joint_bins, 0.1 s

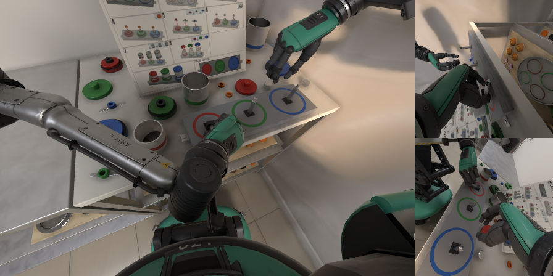R joints 131 69 -112 95 135 -81 -73, 488 -270 111, 0 0 -100, -10 99 0, 24, tips 15 28 124, 24 66 125, 7 66 125, -10 40 66, -21 39 60. L joints 102 18 -103 140 19 -90 35, 373 -70 36, 74 20 -64, -25 97 0, 13, tips 14 -27 124, 15 -66 125, 6 -43 74, -10 -40 66, -21 -39 60. Torso joints 151. Base. Camera 182 -12 351, 49 -10 -87, -14 -99 4

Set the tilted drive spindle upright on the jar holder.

128 128 128 128 128 128 128 63 128 128 128 128 128 128 128 128 128 128 128 128 128 128 128 128 128 128 128 128 128 128 12 128 128 128 128 128 128 128 128 128 128 128 128 128 128 128 128 128 128 128
